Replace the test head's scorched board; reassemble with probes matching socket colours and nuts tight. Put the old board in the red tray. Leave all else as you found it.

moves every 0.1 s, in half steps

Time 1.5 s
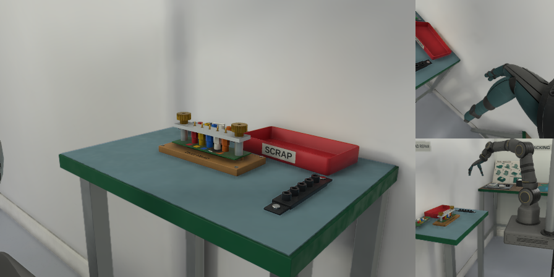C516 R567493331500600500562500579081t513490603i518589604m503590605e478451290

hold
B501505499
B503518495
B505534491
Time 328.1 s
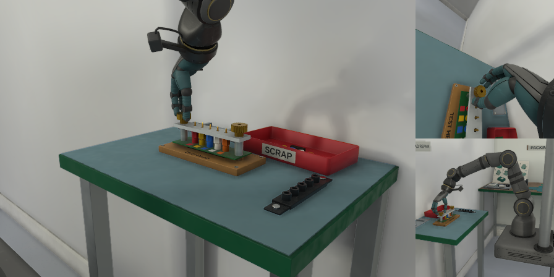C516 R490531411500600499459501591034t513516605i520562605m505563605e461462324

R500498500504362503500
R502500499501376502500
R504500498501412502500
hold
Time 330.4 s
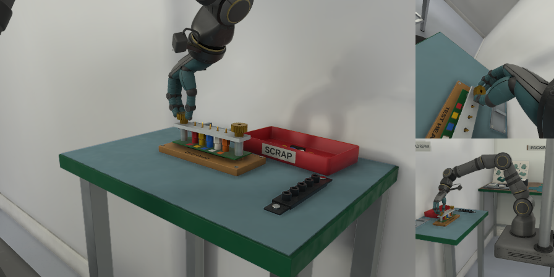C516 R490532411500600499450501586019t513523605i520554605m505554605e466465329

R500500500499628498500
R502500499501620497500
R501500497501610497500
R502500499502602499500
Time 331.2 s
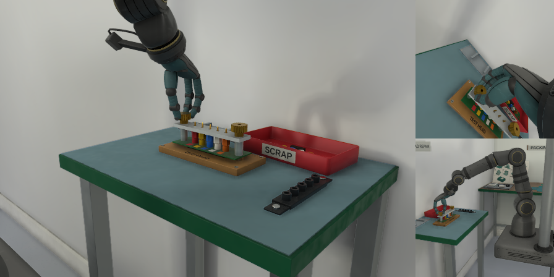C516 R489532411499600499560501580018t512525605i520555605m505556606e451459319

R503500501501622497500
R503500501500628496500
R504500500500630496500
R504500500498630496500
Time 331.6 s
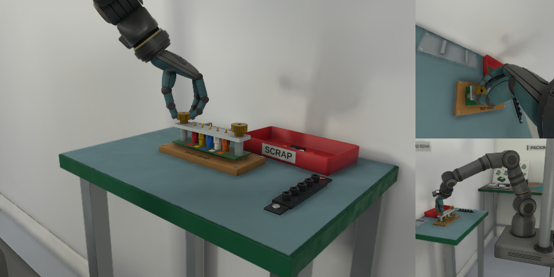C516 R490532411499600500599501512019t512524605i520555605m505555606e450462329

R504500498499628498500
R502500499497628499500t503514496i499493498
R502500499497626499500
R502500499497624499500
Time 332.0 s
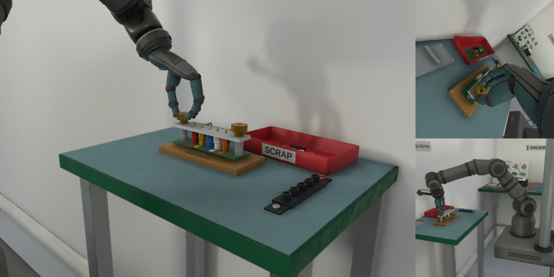C516 R490532411500600500581500441019t513524605i520555605m505555605e451471346

R501500497497600499500
R501500497498560501500
R501500497500526500500
hold
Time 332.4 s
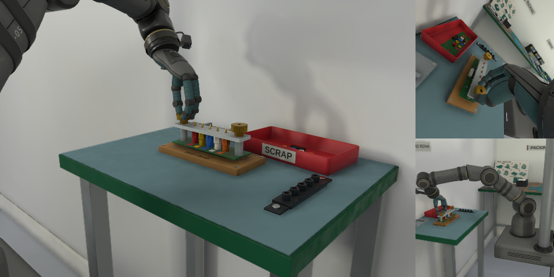C516 R490532411500600500556500417019t513524605i520555605m505555605e454481356

hold
hold
R502498499498494501500t501511497i499495499m500495498
R502498499498482501500t500504499i500498499m500498499
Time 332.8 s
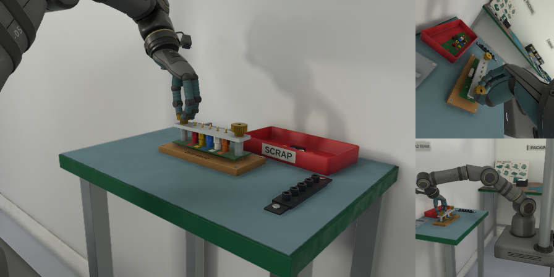C516 R490532411500600500557500418019t513524605i520555605m505555605e454481356

R502498499500452500500t500499500i500501500m500501500
R501498497501418502500t500499500i500501500m500501500
R501498497501386502500t500498500i500502500m500502500
R501498497500368500500t500498500i500503500m500502500
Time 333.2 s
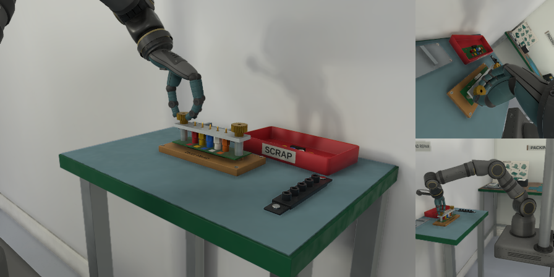C516 R490532411499600499588500453024t514521605i521557605m505557606e451472348

R501498497500360500500t499494500i500506500m500505500
R499498498500358500500m500505500
R499500498501358502500t499497499i499503500
R499500498501360502500
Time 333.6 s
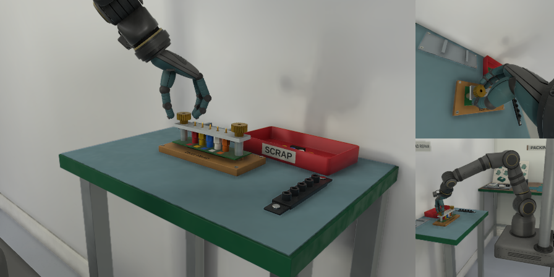C516 R490532411499600499594501534033t513516605i520562605m505562606e450462329

R500500500501372502500m501501500
R502500499503388501500
R503500501503400501500
R504498500503406501500
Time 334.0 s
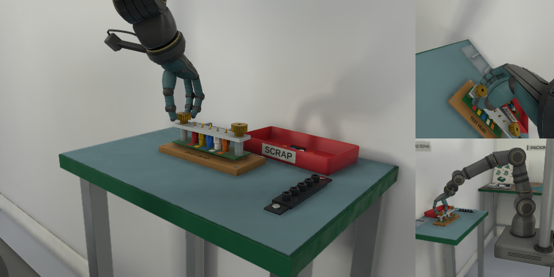C516 R489532411499600499553502585033t513516604i520562605m506562606e451459319

R505498502502406499500
R505498502502404499500
R504498503501392502500
R501496502501376502500
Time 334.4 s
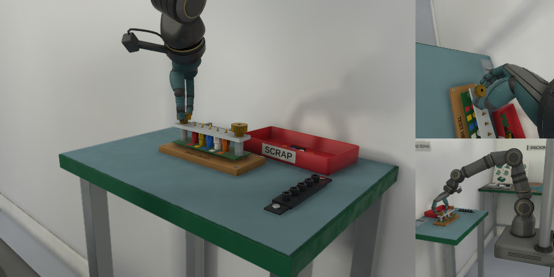C516 R490532411500600498499502600033t513516604i520562605m506562606e455459320

R499496503504362503500
R499498503504356503500
R501498502504362503500
R502500499501376502500
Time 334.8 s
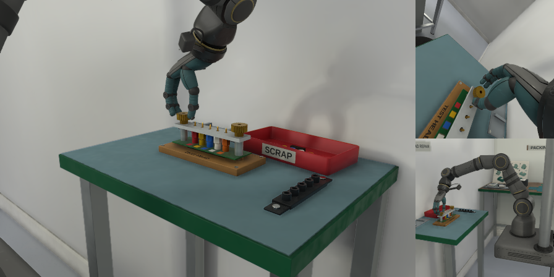C516 R490531412500600500427500568033t513516604i520562605m506562606e468466330

R504500498501414502500
R503500496500454500500
R501500497500484500500
hold
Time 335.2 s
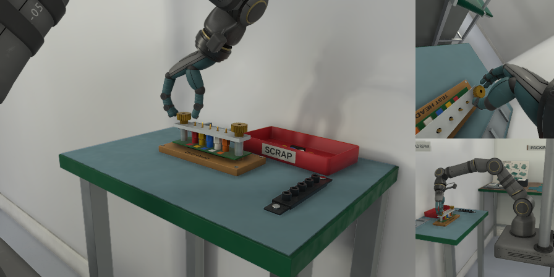C516 R490531411500600500410500544033t513516604i520562605m506562606e474472337

hold
hold
Rt500504500i500496500m500494499
hold
Rt500504500i500496500m500495500
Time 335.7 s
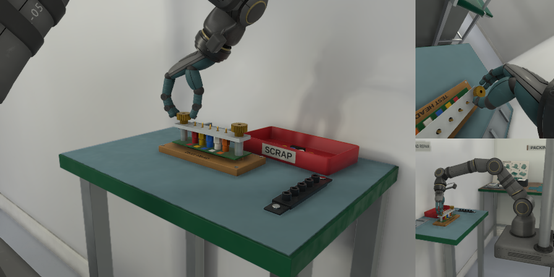C516 R490531411500600500410500544026t513520604i520559605m506557605e474472337

Rt500503500i500496500m500496500
Rt500503500i500496500m500496500
Rt500499500i500496500m500495500
Ri500496500m500501500
R502500499i500495500m500501500
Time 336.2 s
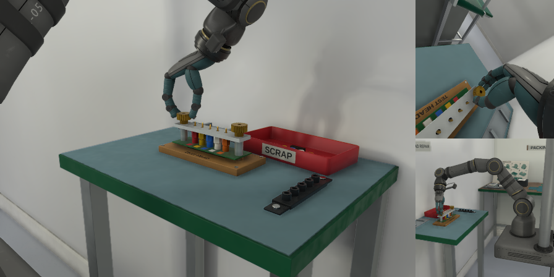C516 R490531411500600500410500544023t513519604i520554605m506555606e474472337

Rt501509498i500496499m500495498
Rt502519495i499493497m499490496
R502500499500514500500i499492497
R502498499500546500500t501519494i498491497m499490496
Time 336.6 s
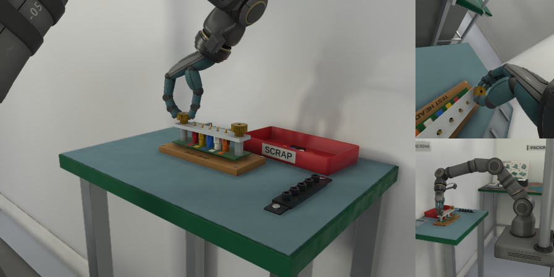C516 R490532411500600500412500548018t513522604i520553605m505554605e474472337

R500498500500582500500
R500498500500612500500t502519494i498490497m500490496
R502500499500630500500
R502500499500640500500t502521493m500489496
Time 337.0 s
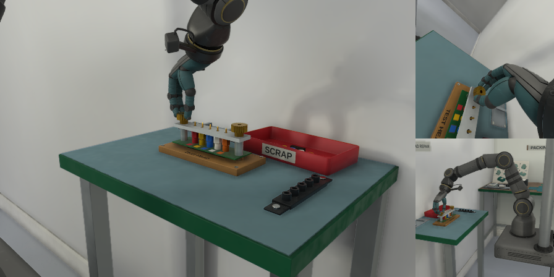C516 R490532411500600499458501591018t513522604i520553605m505553605e465464327

R503500496500634500500t502524492i498489496m500488495
R503500496500620500500t503526490i498487495m499486494
R501500497499604498500t504527489m499485493
R501500497499596498500t504526490i498486495m499484493
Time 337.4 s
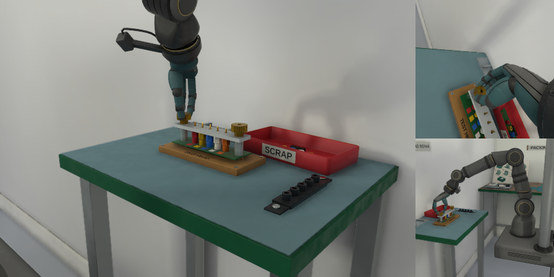C516 R490532411499600499526501596017t512524604i520553605m505555605e454459319

R502500499499592498500
R502500499502592499500
R502500499501588497500
R502498499501582497500
